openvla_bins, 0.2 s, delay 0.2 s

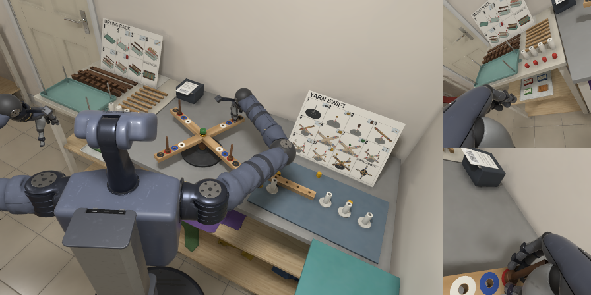R 62 -141 1432, -5 71 71, -2 -71 71, 16, tips 15 31 124, 25 62 126, 6 61 126, -10 43 56, -22 42 51. L -630 -55 1102, -7 72 69, -1 69 -72, 96, tips 15 12 123, 21 -106 124, 4 -106 125, -13 -107 122, -28 -104 102. Base. Camera 1009, 7 -72 -69

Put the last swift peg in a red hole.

128 128 128 128 128 128 98 128 121 128 128 133 128 128 134 128 128 127 132 128 127 130 128 128 128 128 128 128 255 128 128 128 128 128 128 128 128 128 128 128 128 128 128 128 128 128 128
